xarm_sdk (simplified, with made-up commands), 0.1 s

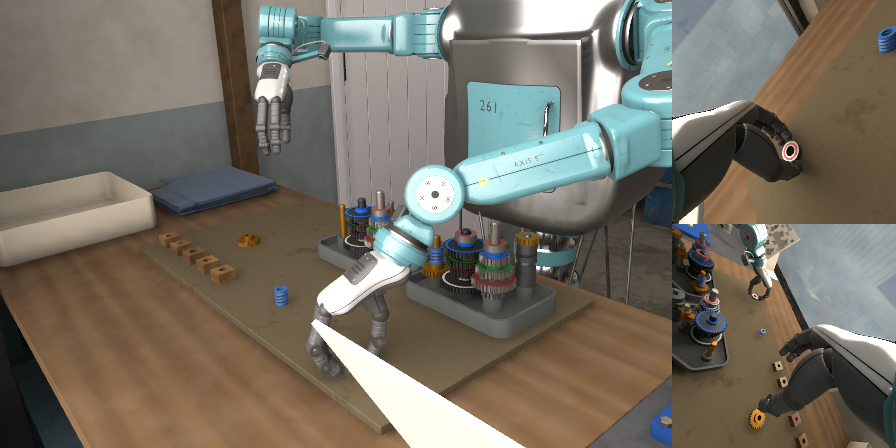R 496 -230 1014, 1 0 -100, 77 64 0, 71, tips 15 3 124, 24 89 126, 6 90 126. L 667 163 828, 0 0 -100, -95 31 0, 35, tips 15 -21 124, 24 -71 125, 6 -72 125. Base. Camera 1048 652 1227, -57 -75 -34, -78 62 -6
right.set_servo_cartesian([496.5, -229.7, 1014.0, 179.8, 0.3, 129.7])
right.set_gripper_position(630)
right.move_thumb(15.2, 3.4, 124.4)
right.move_index(24.2, 89.3, 125.6)
right.move_middle(6.2, 89.7, 125.7)
left.set_servo_cartesian([667.0, 163.4, 827.8, -179.7, 0.1, -108.0])
left.set_gripper_position(313)
left.move_thumb(15.3, -21.4, 124.0)
left.move_index(23.5, -71.4, 125.4)
left.move_middle(6.3, -72.0, 125.0)
base.move(0.0, 0.0, 0.0)

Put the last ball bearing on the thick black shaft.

right.set_servo_cartesian([496.4, -229.5, 1014.2, 179.8, 0.3, 129.7])
right.set_gripper_position(632)
right.move_thumb(15.5, 3.8, 124.5)
right.move_index(24.2, 89.5, 125.6)
right.move_middle(6.2, 89.9, 125.8)
left.set_servo_cartesian([667.1, 162.5, 824.6, -179.7, 0.1, -108.0])
left.set_gripper_position(251)
left.move_thumb(15.2, -23.9, 124.0)
left.move_index(23.5, -66.2, 125.4)
left.move_middle(6.3, -67.4, 125.1)
